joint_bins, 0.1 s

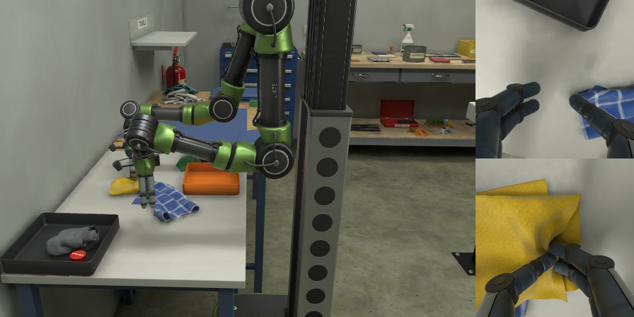R joints 4 12 78 39 -97 81, 527 -186 21, 0 0 -100, 12 -99 0, 0, tips 0 -7 144, 12 3 146, -12 4 146. L joints 5 -11 119 40 -98 109, 403 178 113, -1 0 -100, 25 -97 0, 35, tips 0 26 145, 12 -25 147, -12 -25 146. Torso joints 699. Base. Camera 141 1305 686, 0 -93 -37, -100 -1 1

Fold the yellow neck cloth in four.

127 127 132 128 126 131 0 128 128 128 128 128 128 128 128 128 128 128 128 128 128 128 71 128 128 128 128 128 128 128 128 128 128 128 128 128
